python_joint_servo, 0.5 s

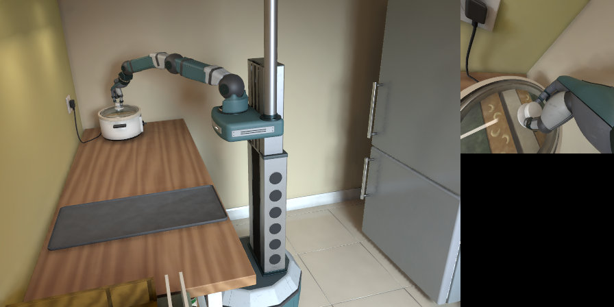R joints 50 70 33 40 3, 587 -603 189, 2 2 -100, 61 -79 0, 20, tips 15 23 125, 15 71 125, 7 45 62. Torso joints 726. Base. Camera 438 1579 711, -21 -90 -38, -97 24 -4
arm.servo_j([0.873, 1.224, 0.570, 0.700, 0.053])
arm.gripper.move(0.020)
arm.move_thumb(0.015, 0.023, 0.125)
arm.move_index(0.015, 0.071, 0.125)
arm.move_middle(0.007, 0.045, 0.062)
torso.move(0.726)
base.move(0.000, 0.000, 0.000)

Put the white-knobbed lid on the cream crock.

arm.servo_j([0.873, 1.229, 0.568, 0.702, 0.054])
arm.gripper.move(0.028)
arm.move_thumb(0.015, 0.017, 0.125)
arm.move_index(0.014, 0.077, 0.125)
